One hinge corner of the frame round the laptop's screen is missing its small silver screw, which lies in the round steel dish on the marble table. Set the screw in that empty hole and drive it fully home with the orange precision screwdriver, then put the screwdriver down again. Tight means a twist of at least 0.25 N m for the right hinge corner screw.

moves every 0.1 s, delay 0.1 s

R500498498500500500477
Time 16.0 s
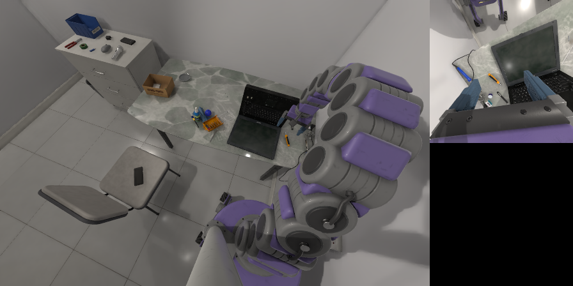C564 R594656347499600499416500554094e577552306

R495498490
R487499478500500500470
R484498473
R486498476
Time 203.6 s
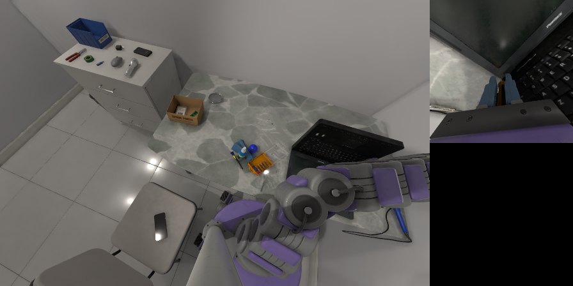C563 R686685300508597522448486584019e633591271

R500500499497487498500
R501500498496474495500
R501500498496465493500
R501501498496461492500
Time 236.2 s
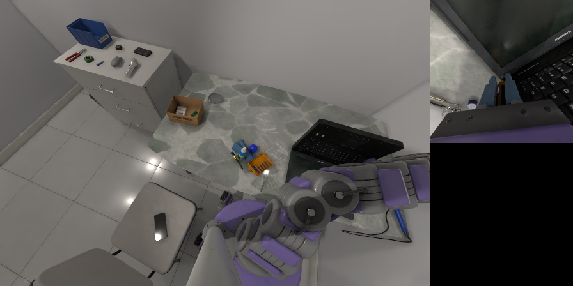C563 R686685300508598520430491571019e635590271

R499508502501513503500
R499508501501510502500
hold
hold
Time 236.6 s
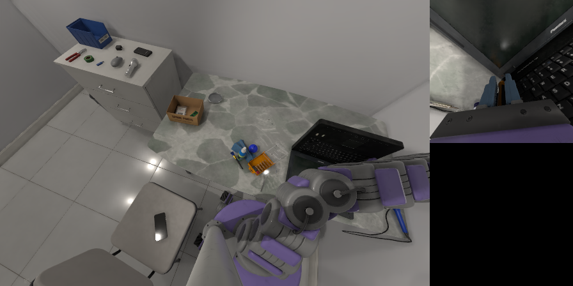C563 R686685300508597521441488580019e634591271

R499504501
R499501500499499500500
R500500499498488498500
R501500498497475496500
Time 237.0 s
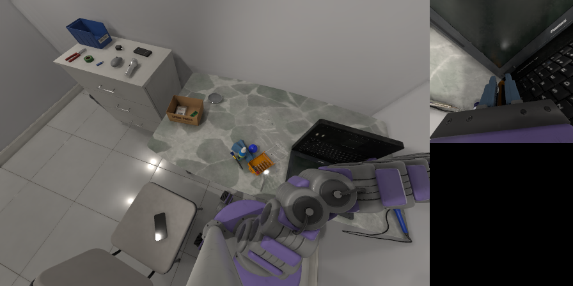C563 R685685300508598520438489578019e633590271

R501500498496467494500
R501500498496464493500
R502500498497462492500
R502500499497461492500
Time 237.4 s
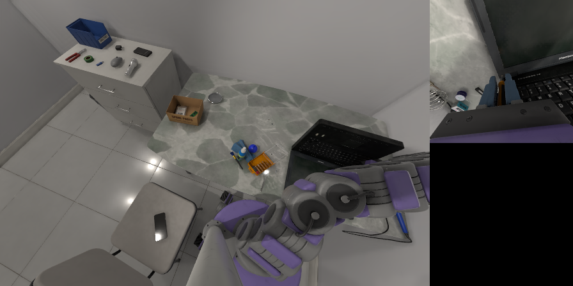C563 R686685299507598519408499539019e636588270

R502500499497462492500
R502500500497463492500
R502500500499465491500
R501500499501469492500
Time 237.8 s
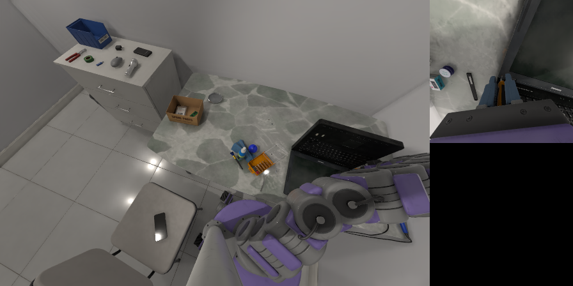C563 R687685299508598520402511484019e638587269

R500500499501481495500
hold
R499500500
hold
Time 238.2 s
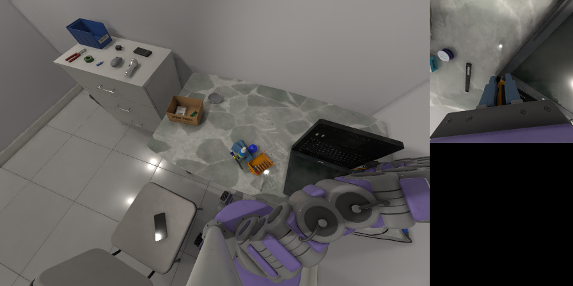C563 R688685299509597523409517462019e639586266

hold
hold
R500504501
R500508501499501500500
R500508502499506501500
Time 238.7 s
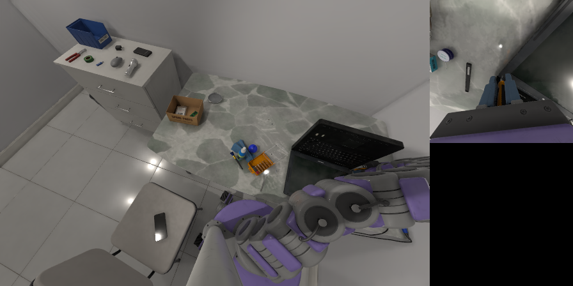C563 R688685299509597524409517462019e639587266

R499508502498513503500
R499508502498516504500
R499508501498517504500
R499509501499518504500
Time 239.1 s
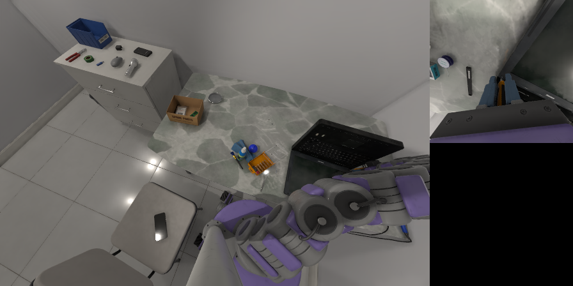C563 R688685299508597521404513475019e639587268

R498509501500519505500
R498509501500520505500e497510507
R498509501500520504500e495511508
R499509501500515503500e499509506
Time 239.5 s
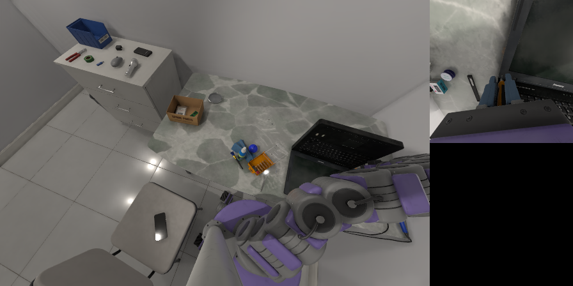C563 R688685299508598520400508501019e638588269

R499509501500511502500e499507504
R500509501500509502500
R499509501500508502500
R499509501500508502500
